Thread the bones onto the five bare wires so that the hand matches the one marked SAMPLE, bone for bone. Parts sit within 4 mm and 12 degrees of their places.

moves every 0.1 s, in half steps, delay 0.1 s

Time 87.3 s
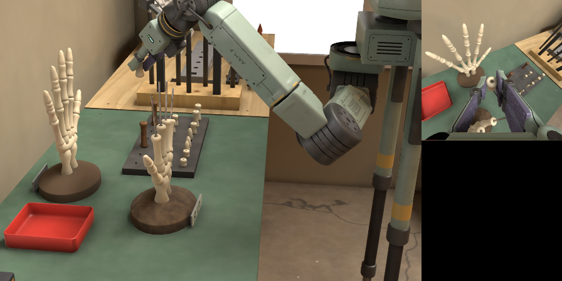C523 R463594564450566557566486574018e558617519

R514464405506522501500
R514468405504522502500
R515476402504520502500e485446514
R514486408503516500500e494434515
R515492415503512500500e489438519
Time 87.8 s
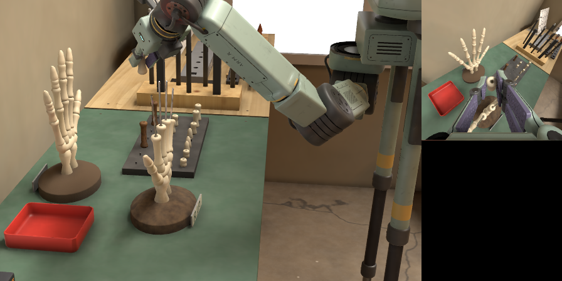C523 R467586541461561569579484559018e554608522

R513504436500508500500e494458515
R513516455e504476505
R507514477
hold
hold
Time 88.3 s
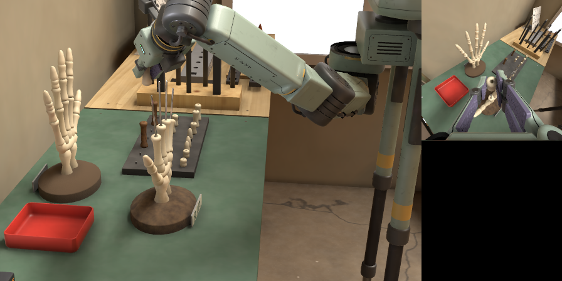C523 R470586525466560572583484553018e554598524

hold
R504506492
R509510483502498499500
R509514483
R505514491
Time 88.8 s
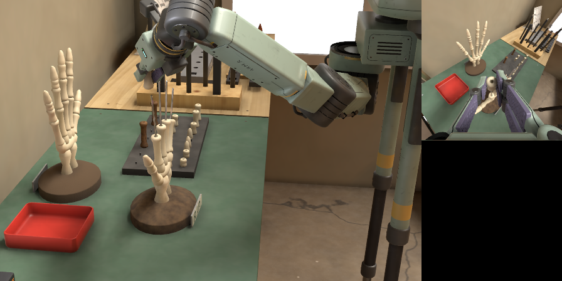C523 R472588523465560572582483554018e554599524

R504514499
R502514503
R501514504
R501518504
R502526506
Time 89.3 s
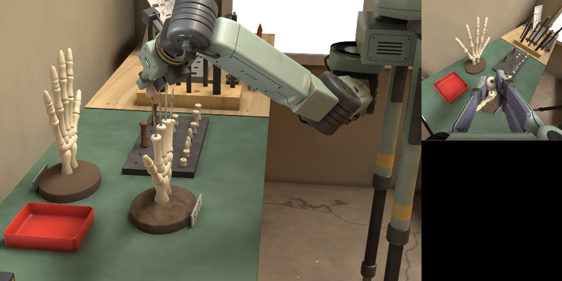C523 R472592523465560572582483554018e557602522

R502536509
R501548512
R503558513
R504562515
R504560515
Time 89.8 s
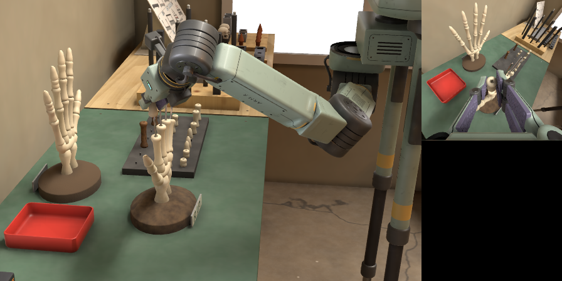C523 R473604526465560572582483554018e562612518

R503552513
R502540509
R501524504
R500512503
hold
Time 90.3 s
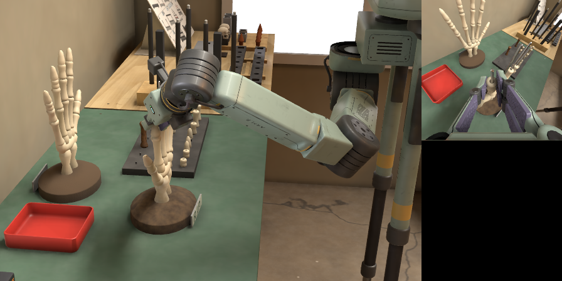C523 R473615529465560572582483554018e567622516

R500502500
hold
hold
R500502500499500498510
R500502500499500498506
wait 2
